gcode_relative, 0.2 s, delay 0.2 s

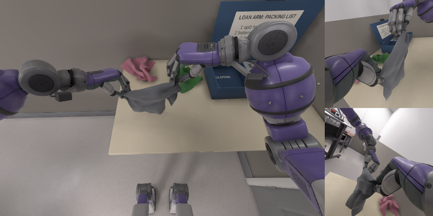R 420 -36 1008, 9 42 -90, 20 88 43, 1, tips 16 35 124, 21 50 126, 6 52 126, -13 47 122. L 419 126 930, -6 -43 -90, -77 59 -23, 0, tips 16 -38 125, 22 -50 126, 7 -48 126, -12 -47 122. Base. Head 0 60. Camera 156 0 1286, 50 0 -87, 0 -100 0

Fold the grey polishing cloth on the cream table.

T1 G91 G1 X-7.0 Y6.6 Z-6.5 A-2.9 B0.3 C-2.1 S0.0
T2 G91 G1 X-6.6 Y11.1 Z7.9 A3.8 B-4.8 C-0.5 S0.0
